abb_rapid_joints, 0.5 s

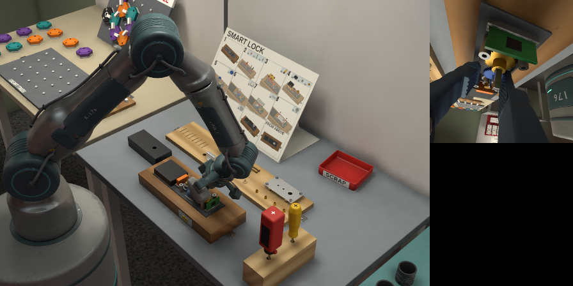R joints 42 42 115 34 57 -153, 391 -172 69, 0 63 -78, -99 9 7, 34. Torso joints 249. Camera -527 -959 1158, 63 49 -61, 61 -79 -1
MoveAbsJ [42.3,41.8,114.9,33.9,56.5,-153.1], vmax, fine, tool0;
g_MoveTo 34.1;
Set_torso [249.4];

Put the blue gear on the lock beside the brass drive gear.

MoveAbsJ [42.4,39.5,115.5,33.3,57.9,-152.1], vmax, fine, tool0;
